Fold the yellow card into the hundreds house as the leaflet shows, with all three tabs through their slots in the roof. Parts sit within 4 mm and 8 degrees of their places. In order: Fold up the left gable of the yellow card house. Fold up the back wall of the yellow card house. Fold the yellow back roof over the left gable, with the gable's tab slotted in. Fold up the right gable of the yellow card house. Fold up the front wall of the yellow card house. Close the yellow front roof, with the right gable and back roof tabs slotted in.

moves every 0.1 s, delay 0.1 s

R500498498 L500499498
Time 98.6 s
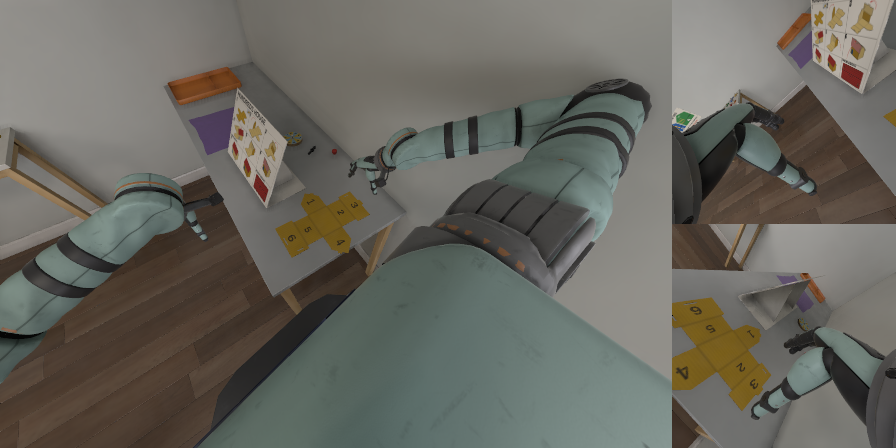C557 R524626368500600500432500573080t513490603i518589604m503590605e599545327 L422606320500600500568500427080t513510603i518411604m503411605e395571241

B501502498
R500498499 L500498499 B502506492
B504511484
B506516475
B508522467
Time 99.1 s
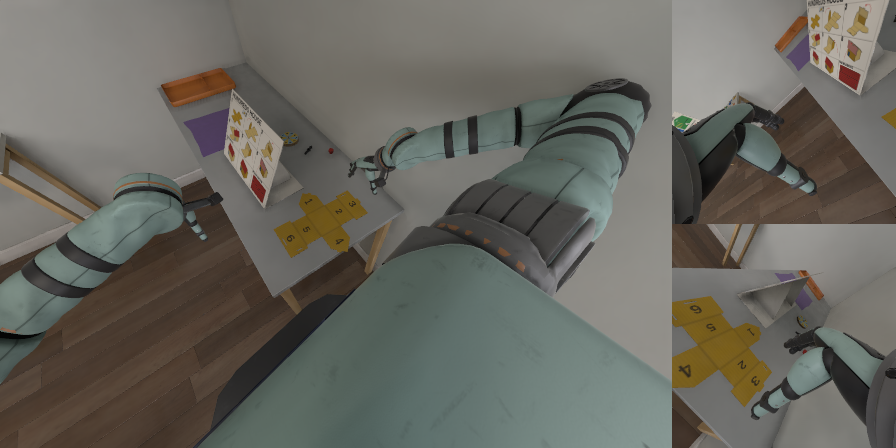C558 R523626368500600500432500573080t513490603i518589604m503590605e598545326 L421606320500600500568500427080t513510603i518411604m503411605e394571240

L498499497 B510527460
B512531453
B514536447
B516540440
B517543435
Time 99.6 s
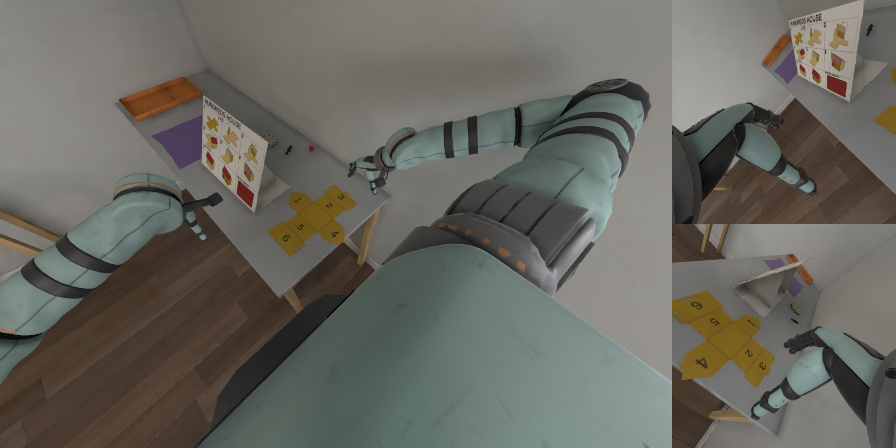C557 R523626368500600500432500573080t513490603i518589604m503590605e598545327 L421606320500600500568500427080t513510603i518411604m503411605e394571241

B518546431
B520549427
B521551424
B522552421
B522553419
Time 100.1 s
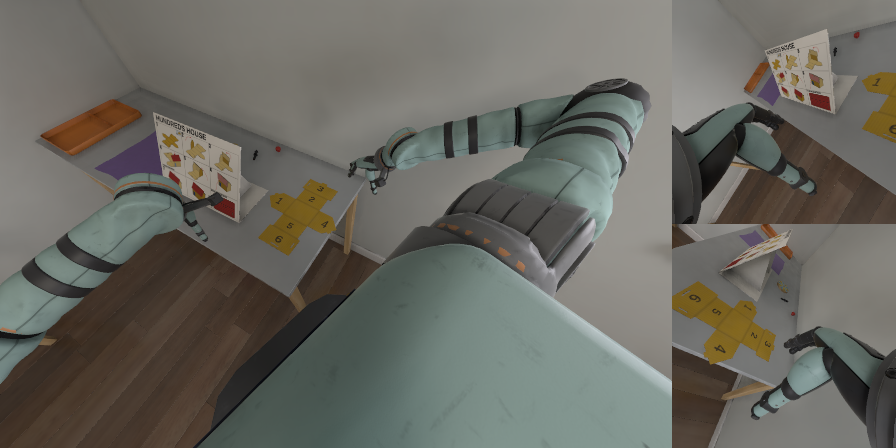C557 R523625369500600500432500573080t513490603i518589604m503590605e599545327 L421606320500600500568500427080t513510603i518411604m503411605e394571241

B522554419
B523554420
B522553421
B521551422
B521549425
